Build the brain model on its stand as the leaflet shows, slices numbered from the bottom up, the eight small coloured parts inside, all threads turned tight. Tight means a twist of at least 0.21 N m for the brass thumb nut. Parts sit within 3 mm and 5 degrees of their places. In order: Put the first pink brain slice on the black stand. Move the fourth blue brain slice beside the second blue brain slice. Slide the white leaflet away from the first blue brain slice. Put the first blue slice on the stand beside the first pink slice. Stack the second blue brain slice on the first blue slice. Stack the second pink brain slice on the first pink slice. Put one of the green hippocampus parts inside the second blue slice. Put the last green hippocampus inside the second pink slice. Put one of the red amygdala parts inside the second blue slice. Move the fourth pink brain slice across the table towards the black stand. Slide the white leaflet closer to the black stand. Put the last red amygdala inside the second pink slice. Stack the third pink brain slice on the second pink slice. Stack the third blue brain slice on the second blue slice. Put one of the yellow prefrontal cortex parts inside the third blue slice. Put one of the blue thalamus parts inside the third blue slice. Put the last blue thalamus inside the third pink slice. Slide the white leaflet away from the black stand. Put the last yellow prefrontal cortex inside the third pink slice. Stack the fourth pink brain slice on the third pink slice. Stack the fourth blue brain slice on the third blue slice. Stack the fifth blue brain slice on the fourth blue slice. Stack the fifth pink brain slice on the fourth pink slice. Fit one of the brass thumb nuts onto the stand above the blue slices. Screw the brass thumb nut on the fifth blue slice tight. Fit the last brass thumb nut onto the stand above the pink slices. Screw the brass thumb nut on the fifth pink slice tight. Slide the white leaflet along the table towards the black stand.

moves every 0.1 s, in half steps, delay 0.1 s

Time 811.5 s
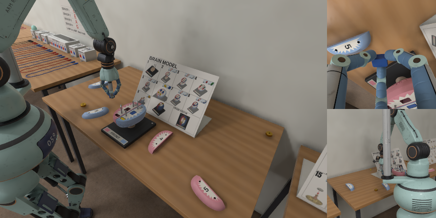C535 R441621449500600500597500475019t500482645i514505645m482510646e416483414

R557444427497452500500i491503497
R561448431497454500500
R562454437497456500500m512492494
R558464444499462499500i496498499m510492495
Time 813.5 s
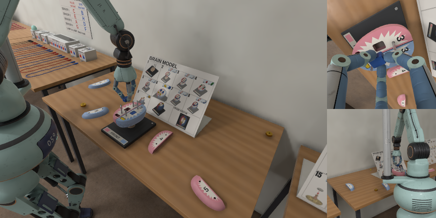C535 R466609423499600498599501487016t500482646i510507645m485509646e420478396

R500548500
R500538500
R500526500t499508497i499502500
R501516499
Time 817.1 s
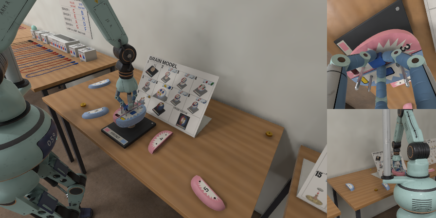C535 R466621423498600498599502485016t500482645i511504644m484509646e428485400

R501482499
R501462499
R501442499
R501434499
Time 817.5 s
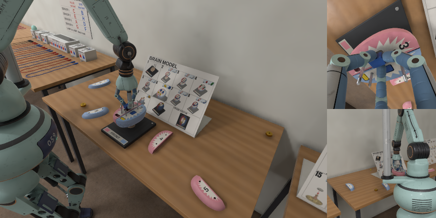C535 R466616423498600498599502485016t500482645i510506644m484509646e424481398

R500446500
R499462501
R500480500t500506498i496498498m509492495
hold
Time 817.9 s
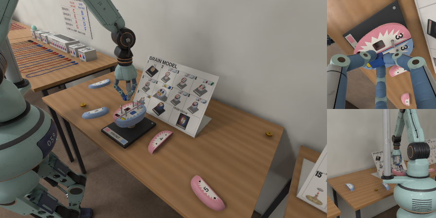C535 R466606423498600499599502485016t500482645i508508643m483508646e418477395

R500500500
hold
R500502500i497497498m509493494
R500514503493494502500
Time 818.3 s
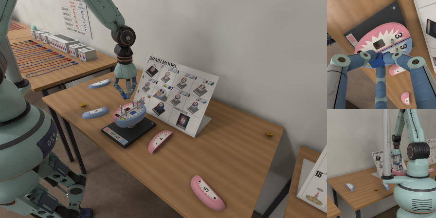C535 R466606423498600498599502485016t500481646i509507643m484508646e419477395

R500530503489488503500
R500546503492490500500
R501556501
R500552500
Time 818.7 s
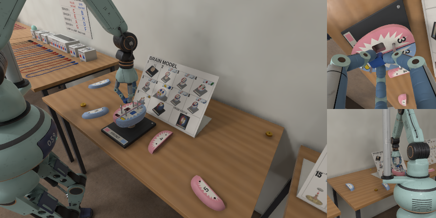C535 R466613423497600492600502491016t500481646i509506643m484508645e422480399

R500542500m508494496
R500526500
R501516499
R501510499
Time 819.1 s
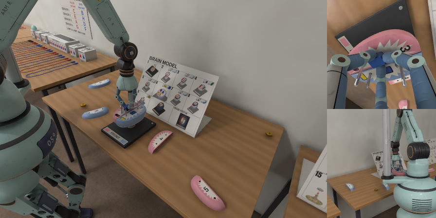C535 R466621423497600493600502491016t500481646i510505643m484508645e428485402

R500508500
R500506500
hold
Rt499507497i497500500
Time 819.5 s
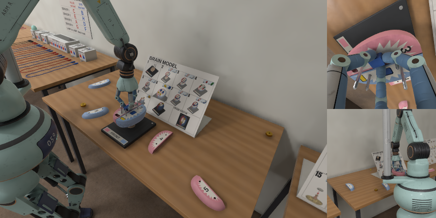C535 R466622423497600493600502491015t500481646i509505643m484508645e428486402

hold
R500500500
R500482500
R500462500
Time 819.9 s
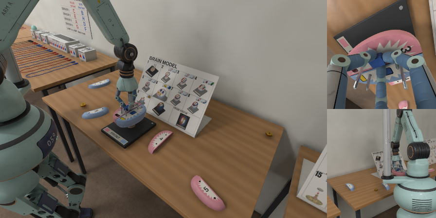C535 R466621423497600493600502491016t500481646i510505644m484509645e428486402

R500444500
R500436500i495500498m508493496
R500444500
R501460501
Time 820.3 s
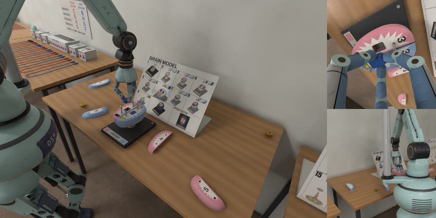C535 R466608423497600493600502491016t500482646i510506644m484509645e420479398

R501480501
hold
hold
hold
R486492504
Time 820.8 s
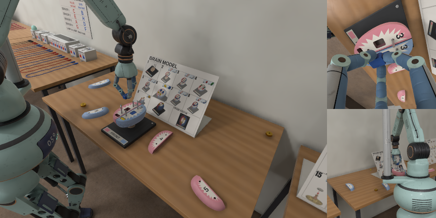C535 R466606423497600493600502491016t500482646i510506644m484509646e419478397

R470488513
R451502531
R439524547
R440540561500500503500
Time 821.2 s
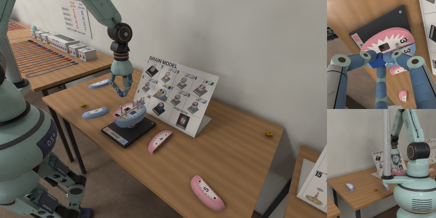C535 R460605426497600493600502491016t500482646i510506644m484509646e416476398

R449548572
R459552579
R468556584
R473558584
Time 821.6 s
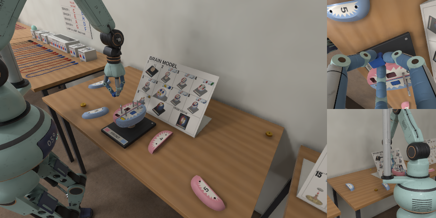C535 R448615441497600492600503491016t500482646i510506644m484509646e416481409

R478562585
R479564580503500500500
R481568572
R485572553
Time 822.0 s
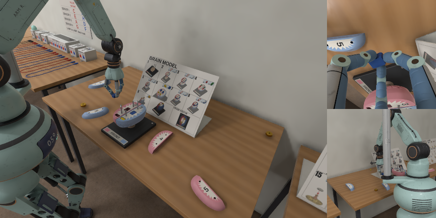C535 R443628459496600492600503491016t500482646i510506644m484509646e419492425

R490570532
R495558514
R500544503
R501524499t499507497i495498497
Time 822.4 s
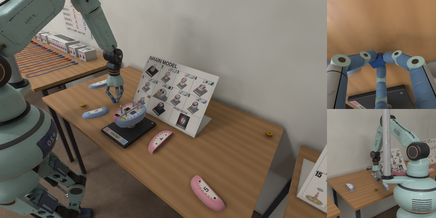C535 R440642467496600492600503491016t500482646i510506644m484509646e421504435

hold
hold
R500500500
R500504500
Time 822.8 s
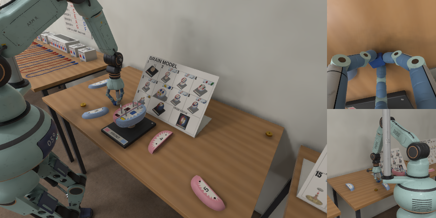C535 R441645467497600493600503491015t500482646i509506644m484509646e422506436

R500506500
R500506500
R500506500
R500500500
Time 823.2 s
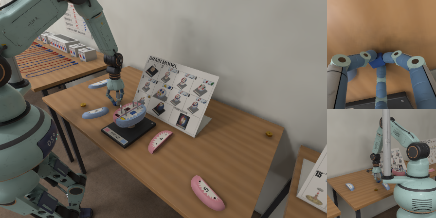C535 R441646467497600493600503491015t500482645i509506644m484509646e423507436

hold
hold
hold
hold
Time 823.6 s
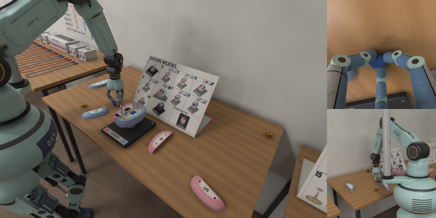C535 R441646467497600493600503491015t500482645i509506644m484509646e423507436

hold
Rt499506497m508493496
Rt500503499i498499499m504496498
Rt500499500i501500500m499500500
Rt500498500i502501500m498501500
R500500500t500496500i504502500m496502500
Rt500491500i511507501m492505500
R500496500t500490500i512507502m492505500
R500480500t500494501i510506502m495503501
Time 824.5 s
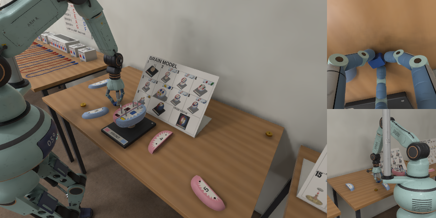C535 R441646467497600493600503491030t500475646i516510644m478512646e422507436

R500464500i506503502
R500452500
R500448500i502501501
R500466500
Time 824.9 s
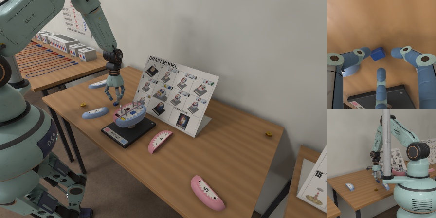C535 R441638467497600493600503491041t500471647i524514647m475514647e420500432

hold
hold
hold
hold
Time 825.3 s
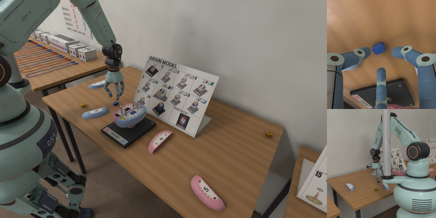C535 R441635467497600493600503491041t500471647i525514647m475514647e419499431

R497498497503486500500
R496498496506468500500
R494498495507452501500
R493496493508446500500
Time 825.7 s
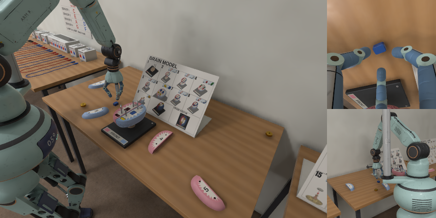C535 R440635467497600495600503502041t500471647i525514647m475514647e419498431

R494496495507452498500
R496498496504464498500
R499500499501480499500
hold
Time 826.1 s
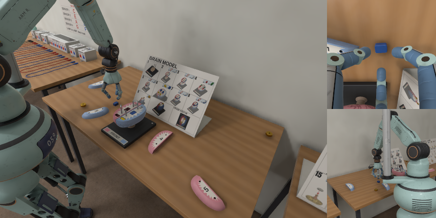C535 R439634466499600499593501536041t500471647i525514647m475514647e418496429

hold
R499526499500498500500
R499550499
R500554500500498500500
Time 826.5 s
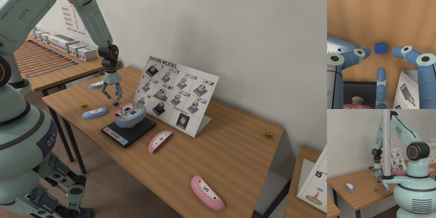C535 R439638465499600499592501540041t500471647i525514647m475514647e420499432

R500542500
R500524500
hold
hold
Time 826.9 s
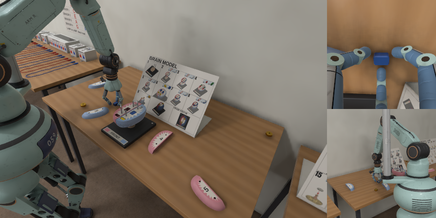C535 R439646465499600499592501540041t500471647i525514647m475514647e422504434

hold
Rt500505500i495497500m505498500
hold
Rt500505500m505497500
Rt500505500i495497500m505497500
